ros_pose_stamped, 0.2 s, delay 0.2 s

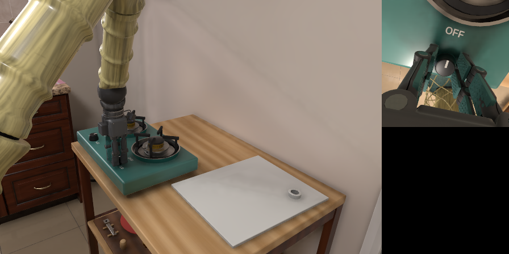R 606 33 87, -1 -1 -100, -30 -95 1, 33. Camera 19 -689 602, 74 53 -40, 60 -80 3
pose: {position: {x: 0.6056, y: 0.0328, z: 0.0866}, orientation: {x: 0.989, y: -0.150, z: -0.002, w: 0.004}}
gripper: {position: 0.0329}

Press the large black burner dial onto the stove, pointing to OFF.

pose: {position: {x: 0.6057, y: 0.0323, z: 0.0914}, orientation: {x: 0.989, y: -0.150, z: -0.002, w: 0.004}}
gripper: {position: 0.0745}
